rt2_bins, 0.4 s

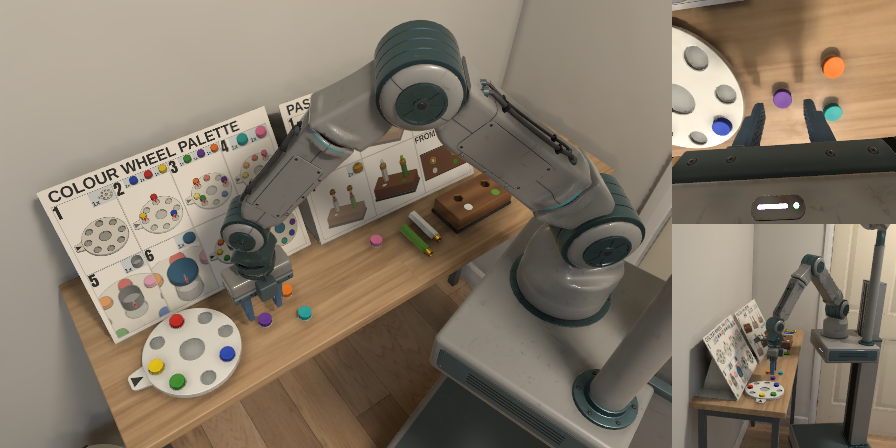R 459 318 51, -1 0 -100, -30 -95 1, 44. Base. Camera -2 668 893, 43 -52 -74, -77 -64 0

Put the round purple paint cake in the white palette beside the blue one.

0 129 129 119 128 128 128 152 128 128 128
